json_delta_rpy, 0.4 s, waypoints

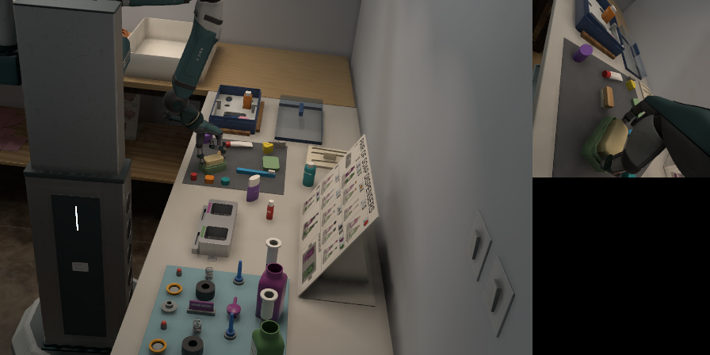R 160 -357 45, -22 -16 -96, 58 -81 1, 41, tips 15 10 124, 15 87 126, 6 45 62. Base. Camera -1600 -419 1026, 86 -6 -51, -1 -100 10

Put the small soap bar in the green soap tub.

{"arm": {"position": {"x": 0.0, "y": -0.1, "z": 0.0}, "rotation": {"roll": 0.0, "pitch": -0.1, "yaw": 0.1}, "grip": 0.47, "thumb": {"thumb_x": 0.1, "thumb_y": -3.4, "thumb_z": 0.0}, "index": {"index_x": 0.9, "index_y": 3.4, "index_z": 0.0}, "middle": {"middle_x": 0.0, "middle_y": 0.0, "middle_z": -0.1}}, "base": {"forward": 0.1, "left": 0.0, "turn_left": 0.0}}
